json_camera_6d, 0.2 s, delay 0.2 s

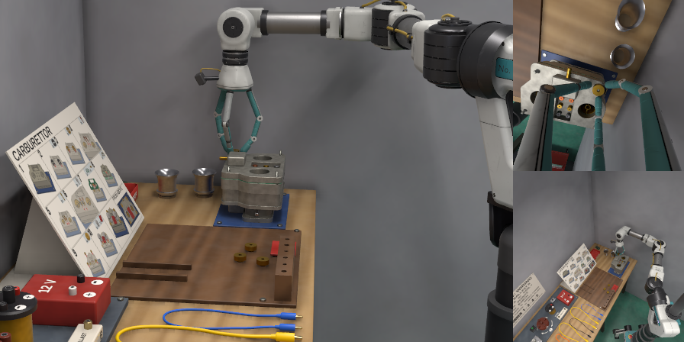R -54 -52 2026, -2 96 28, 29 -26 92, 31, tips 0 -22 200, 19 11 200, -19 11 200. Base. Camera 644, 2 -96 -28
{"arm": {"position": [-0.054, -0.052, 2.026], "rotation": [-0.955, -0.103, 0.277, 0.294, -0.261, 0.919], "gripper": 0.031, "thumb": [0.000, -0.022, 0.200], "index": [0.019, 0.011, 0.200], "middle": [-0.019, 0.011, 0.200]}, "base": [0.000, 0.000, 0.000]}

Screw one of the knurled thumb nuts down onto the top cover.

{"arm": {"position": [-0.053, -0.051, 2.026], "rotation": [-0.709, 0.181, -0.682, -0.705, -0.212, 0.677], "gripper": 0.024, "thumb": [0.000, -0.017, 0.200], "index": [0.014, 0.008, 0.200], "middle": [-0.014, 0.008, 0.200]}, "base": [0.000, 0.000, 0.000]}
